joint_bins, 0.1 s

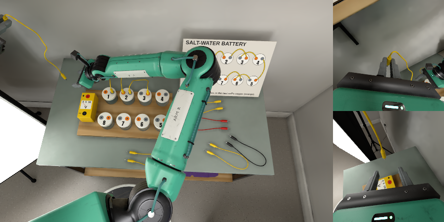R joints 108 47 -124 105 -85 19 1, 664 -153 232, 45 58 -67, 79 -61 1, 55. L joints 106 25 -83 95 -121 48 18, 709 -61 555, 74 -58 -35, -67 -55 -50, 11. Torso joints 641. Base. Camera 66 -291 1062, 34 -16 -93, -42 -91 1

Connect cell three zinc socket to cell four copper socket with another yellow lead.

124 129 131 130 104 131 152 127 127 127 127 131 118 135 140 0 129 128 128 128
